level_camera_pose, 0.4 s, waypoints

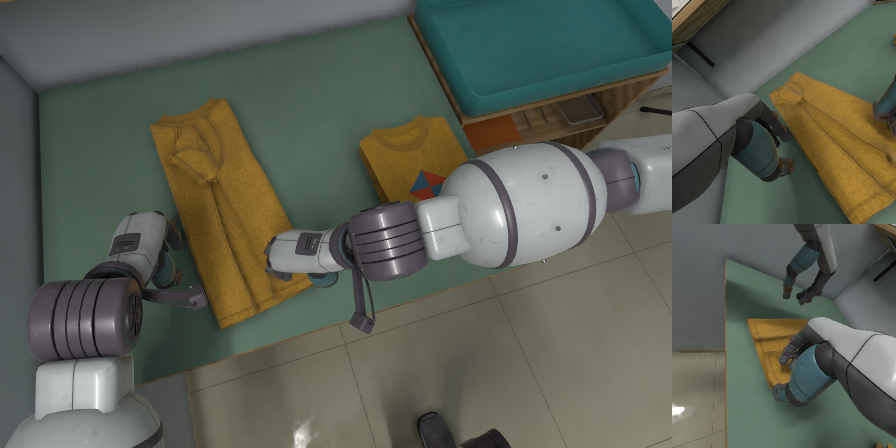R -44 668 176, 0 100 0, -95 0 31, 38, tips 21 29 153, 30 87 155, 5 87 155. L -258 629 191, -2 100 5, 27 5 -96, 30, tips 22 -33 153, 30 -83 155, 6 -83 154. Base. Camera 721, 2 93 38, 100 -2 0
R489667294500600500405500531038t500500500i500500500m500500500 L435657298498600505527505404030t500500500i500500500m500500500 B500500500

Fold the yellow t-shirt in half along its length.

R486667301500600500404500530039t500499500 L435657298498600505526505404030m500501501 B475492510
